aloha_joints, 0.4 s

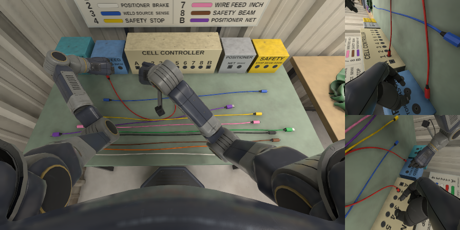R joints -17 33 -31 101 -2 -84 -44, 497 64 162, 65 -30 -70, 26 95 -17, 12, tips 15 28 124, 15 66 125, 7 44 74, -10 40 66, -22 39 60. L joints 13 40 23 67 32 -88 -136, 627 330 74, 70 14 -70, -4 99 16, 10, tips 15 -29 124, 16 -64 125, 6 -43 74, -10 -40 66, -22 -39 59. Torso joints 620. Base. Head 0 63. Camera 97 2 620, 45 0 -89, 0 -100 0
[0.228, 0.692, 0.400, 1.177, 0.554, -1.536, -2.375, 0.10, 0.015, -0.029, 0.124, 0.016, -0.064, 0.125, 0.006, -0.043, 0.074, -0.010, -0.040, 0.066, -0.022, -0.039, 0.059, -0.299, 0.574, -0.537, 1.759, -0.033, -1.469, -0.767, 0.13, 0.015, 0.028, 0.124, 0.015, 0.066, 0.125, 0.007, 0.044, 0.074, -0.010, 0.040, 0.066, -0.022, 0.039, 0.060, 0.620, 0.000, 0.000, 0.000, -0.001, 1.101]

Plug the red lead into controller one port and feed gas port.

[0.192, 0.657, 0.444, 1.226, 0.536, -1.462, -2.274, 0.13, 0.015, -0.027, 0.125, 0.015, -0.066, 0.126, 0.006, -0.043, 0.074, -0.010, -0.040, 0.066, -0.022, -0.040, 0.059, -0.152, 0.475, -0.477, 1.965, -0.050, -1.588, -0.824, 0.12, 0.016, 0.027, 0.124, 0.015, 0.066, 0.125, 0.006, 0.043, 0.074, -0.010, 0.040, 0.065, -0.021, 0.039, 0.060, 0.620, 0.000, 0.000, 0.000, -0.001, 1.101]
